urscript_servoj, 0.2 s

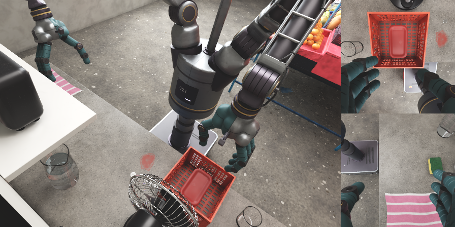R joints 28 30 -11 89 14 65 -41, 603 -478 235, 3 47 -88, 100 -5 0, 184, tips 0 -108 232, 37 105 235, 0 105 235, -37 105 235. L joints -2 14 -15 116 -22 46 91, 558 359 278, 3 0 -100, -2 -100 0, 104, tips 0 67 231, 37 -64 234, 0 -65 235, -37 -65 235. Torso joints 232. Camera 1099 378 969, -61 -29 -74, -57 81 15
servoj([0.4806, 0.5245, -0.1835, 1.5553, 0.2405, 1.1404, -0.7100]) # right
rq_move(22) # right
set_thumb([0.000, -0.108, 0.232]) # right
set_index([0.037, 0.105, 0.235]) # right
set_middle([0.000, 0.105, 0.235]) # right
set_ring([-0.037, 0.105, 0.235]) # right
servoj([-0.0374, 0.2528, -0.2643, 2.0287, -0.3809, 0.7955, 1.5912]) # left
rq_move(124) # left
set_thumb([0.000, 0.067, 0.231]) # left
set_index([0.037, -0.064, 0.234]) # left
set_middle([0.000, -0.065, 0.235]) # left
set_ring([-0.037, -0.065, 0.235]) # left
set_torso([0.232])

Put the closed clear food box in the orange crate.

halt
